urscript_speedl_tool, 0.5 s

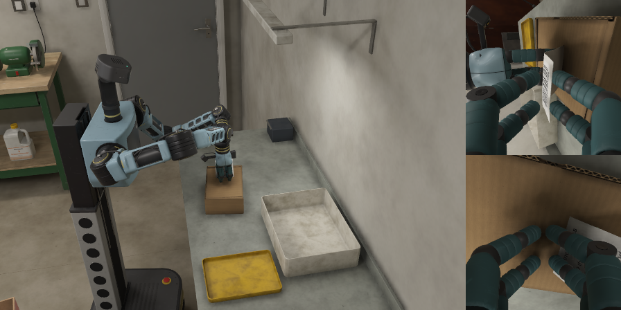R -63 1128 1613, 2 100 1, -24 -1 97, 4, tips 19 -10 131, 19 10 131, -19 13 132, -19 -11 131. L -70 1070 1720, 3 37 -93, 0 93 37, 10, tips 19 15 131, 19 -11 130, -19 -11 131, -19 14 130. Base. Camera 1222, -1 53 85, 100 2 0

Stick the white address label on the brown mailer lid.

speedl(in_tool([0.000, 0.000, 0.001, 0.00, 0.00, 0.00]), a=5) # right
rq_move(246) # right
set_thumb([0.000, 0.000, 0.000]) # right
set_index([0.000, 0.000, 0.000]) # right
set_middle([0.000, -0.008, -0.002]) # right
set_ring([0.000, 0.003, -0.001]) # right
speedl(in_tool([0.000, -0.002, 0.002, 0.00, 0.00, 0.00]), a=5) # left
rq_move(231) # left
set_thumb([0.000, 0.000, 0.000]) # left
set_index([0.000, 0.000, 0.000]) # left
set_middle([0.000, 0.000, 0.000]) # left
set_ring([0.000, 0.000, 0.000]) # left
set_base([0.000, 0.000, 0.000])
